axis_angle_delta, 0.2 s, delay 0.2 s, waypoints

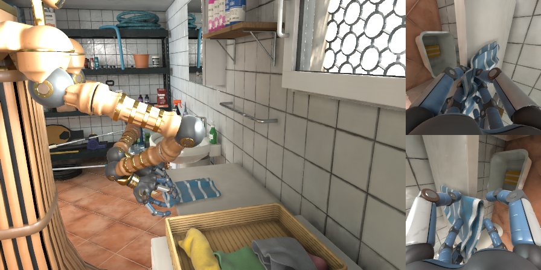R 469 -67 -2, 80 -4 -60, -39 73 -57, 84, tips 0 -52 179, 52 0 179, 0 52 179, -52 0 179. L 484 70 28, 81 -4 -58, 45 69 57, 6, tips 0 11 179, 17 -3 181, 7 -14 182, -10 1 180. Base. Camera 253 -1242 611, 29 92 -25, 95 -30 -1

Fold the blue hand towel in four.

right position: 1.1 0.0 0.0; rotation: -0.04 1.00 0.05 1.9; gripper: 8.4; index: 0.0 0.0 0.0; middle: 0.0 0.0 0.0; ring: 0.0 0.0 0.0
left position: 0.0 -0.1 0.0; rotation: 0.07 0.97 0.22 0.4; gripper: 0.0; thumb: 0.0 -0.8 -0.4; index: -1.6 0.2 -0.8; middle: -0.7 1.7 -0.9; ring: 1.4 -0.1 -0.7
base: 0.0 0.0 0.0
